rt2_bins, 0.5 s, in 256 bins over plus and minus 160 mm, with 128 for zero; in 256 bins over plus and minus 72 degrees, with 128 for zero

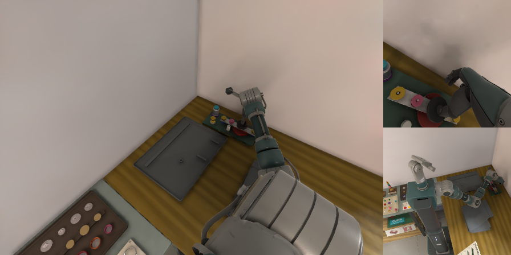R 336 -687 76, 2 1 -100, 8 -100 -1, 59, tips 14 8 124, 24 82 126, 7 82 125, -10 40 66, -22 40 59. Base. Head -46 48. Camera 103 -55 683, 47 -48 -74, -72 -70 0

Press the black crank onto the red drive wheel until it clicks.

0 128 128 125 128 128 128 141 129 132 128 128 128 128 128 128 128 128 128 128 128 128 128 128 128 128 128 128
